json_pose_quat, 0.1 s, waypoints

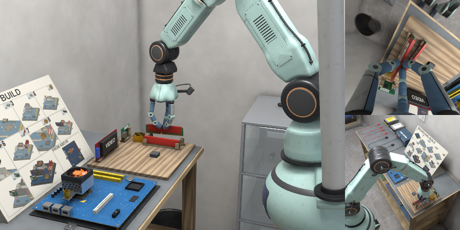R 435 -164 85, 1 -1 -100, 6 100 -1, 9, tips 0 -15 147, 7 5 148, -12 7 146. Base. Camera 3 1193 605, 27 -91 -32, -96 -28 0
{"arm": {"position": [0.435, -0.164, 0.085], "rotation": [0.008, 0.032, 0.999, -0.006], "gripper": 0.009, "thumb": [0.000, -0.015, 0.147], "index": [0.007, 0.005, 0.148], "middle": [-0.012, 0.007, 0.146]}, "base": [0.000, 0.000, 0.000]}

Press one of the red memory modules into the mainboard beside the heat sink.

{"arm": {"position": [0.441, -0.142, 0.091], "rotation": [0.007, 0.032, 0.999, -0.001], "gripper": 0.000, "thumb": [0.000, -0.001, 0.139], "index": [-0.007, -0.004, 0.135], "middle": [0.003, -0.002, 0.136]}, "base": [-0.001, 0.000, 0.000]}
